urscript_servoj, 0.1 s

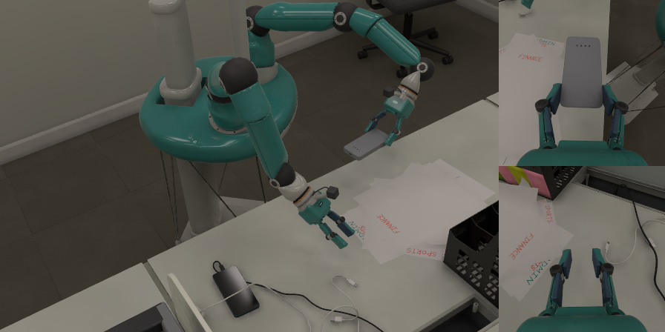R joints 52 32 121 145 34 -6, 460 -528 86, 74 -21 -64, -26 -96 1, 36. L joints -19 77 48 27 78 65, 512 -149 133, -46 -58 -68, -78 62 -1, 66. Torso joints 541. Camera 581 -1623 1276, -24 72 -65, 97 25 -8
servoj([0.9057, 0.5588, 2.1111, 2.5260, 0.5977, -0.1037]) # right
rq_move(159) # right
servoj([-0.3328, 1.3394, 0.8314, 0.4708, 1.3697, 1.1266]) # left
rq_move(78) # left
set_torso([0.541])

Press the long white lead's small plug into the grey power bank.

servoj([0.9250, 0.6313, 2.0427, 2.6917, 0.6368, -0.1537]) # right
servoj([-0.3315, 1.3401, 0.8297, 0.4737, 1.3732, 1.1255]) # left
rq_move(108) # left
